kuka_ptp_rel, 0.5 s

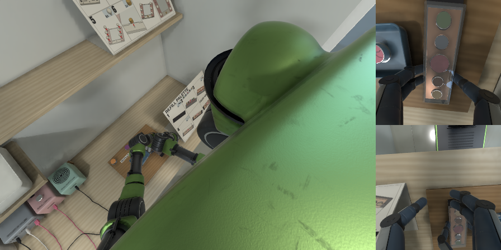R joints -10 -19 107 -39 -94 -83, 333 -245 85, -1 2 -100, -3 100 2, 44, tips 0 -31 145, 12 30 147, -12 30 147. L joints -43 22 52 35 -49 117, 449 -186 36, 3 2 -100, 2 -100 -2, 49, tips 0 34 144, 12 -33 146, -12 -33 146. Torso joints 762. Base. Camera 71 -53 969, 28 -38 -88, -80 -60 0

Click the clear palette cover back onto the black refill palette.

R: PTP_REL {A1 0.00, A2 -0.06, A3 0.03, A4 0.00, A5 0.04, A6 0.03}
L: PTP_REL {A1 0.01, A2 -0.15, A3 0.55, A4 -0.20, A5 -0.32, A6 0.28}
L: GRIP(34.7)
